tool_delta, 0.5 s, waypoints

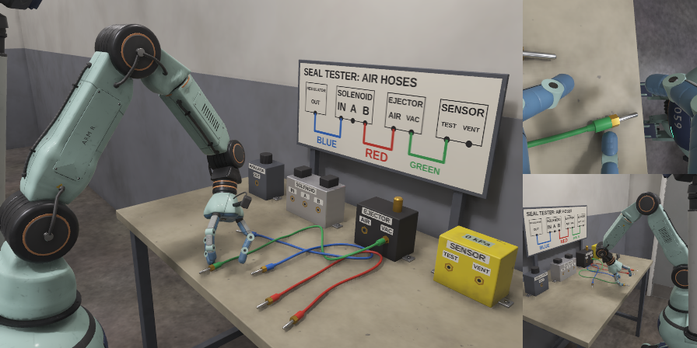R -93 498 874, -2 80 -60, -99 -11 -12, 76, tips 0 -46 147, 40 23 147, -40 23 146. Base. Camera 1388, 0 32 95, 100 0 0

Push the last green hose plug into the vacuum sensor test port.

R521474519500500500501t500501500i500500500m500500500 B500500500
